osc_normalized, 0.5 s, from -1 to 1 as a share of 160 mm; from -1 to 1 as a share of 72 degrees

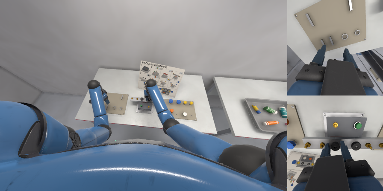R 526 -1 117, 0 0 -100, -20 98 0, 36. L 458 383 143, 0 0 -100, -50 -87 0, 59. Base. Head 6 59. Camera 98 7 894, 51 5 -86, 10 -99 0

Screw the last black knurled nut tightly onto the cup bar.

[0.000, 0.000, 0.000, 0.000, 0.000, 0.003, 1.00, 0.000, 0.000, 0.000, 0.000, 0.000, 0.000, -0.25, 0.000, 0.000, 0.000, 0.000, 0.000]
